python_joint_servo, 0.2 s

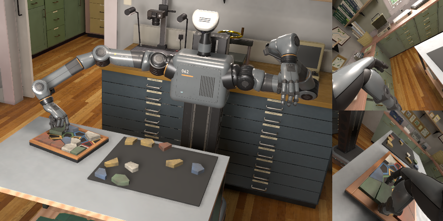R joints 51 93 -96 50 -21 83 44, 421 -608 40, 4 -6 -100, 13 99 -6, 36, tips 17 10 123, 27 80 125, 6 45 63, -14 43 56. L joints -14 83 64 134 91 -108 48, 370 401 384, 0 0 -100, -96 -29 0, 96, tips 17 13 122, 29 -106 123, 6 -107 125, -18 -107 121. Torso joints 607. Base. Camera 1947 373 990, -87 -25 -42, -30 95 6
right.servo_j([0.887, 1.628, -1.676, 0.868, -0.359, 1.446, 0.772])
right.gripper.move(0.036)
right.move_thumb(0.017, 0.010, 0.123)
right.move_index(0.027, 0.080, 0.125)
right.move_middle(0.006, 0.045, 0.063)
right.move_ring(-0.014, 0.043, 0.056)
left.servo_j([-0.242, 1.457, 1.116, 2.340, 1.589, -1.880, 0.845])
left.gripper.move(0.096)
left.move_thumb(0.017, 0.013, 0.122)
left.move_index(0.029, -0.106, 0.123)
left.move_middle(0.006, -0.107, 0.125)
left.move_ring(-0.018, -0.107, 0.121)
torso.move(0.607)
base.move(0.000, 0.000, 0.000)

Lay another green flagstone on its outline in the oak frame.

right.servo_j([0.889, 1.631, -1.675, 0.872, -0.363, 1.443, 0.774])
right.gripper.move(0.037)
right.move_thumb(0.017, 0.009, 0.123)
right.move_index(0.027, 0.081, 0.125)
right.move_ring(-0.013, 0.043, 0.056)
